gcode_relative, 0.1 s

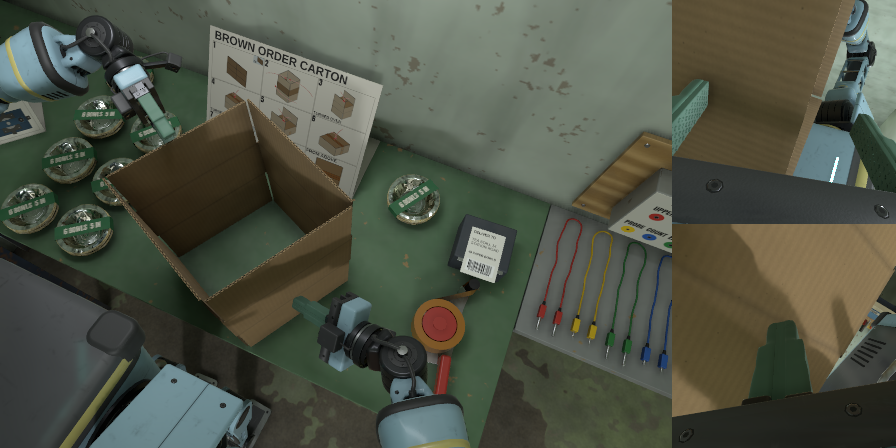R 280 -268 263, 18 92 -35, -74 -10 -66, 0. L 420 37 376, -47 -82 -31, -16 -27 95, 110. Base. Camera 121 -407 1054, 37 17 -91, 41 -91 0

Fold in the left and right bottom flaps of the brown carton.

T1 G91 G1 X-2.8 Y4.4 Z15.2 A-4.3 B-4.1 C3.8 S0.0
T2 G91 G1 X-4.1 Y-6.1 Z4.0 A6.1 B-3.4 C-0.2 S110.0
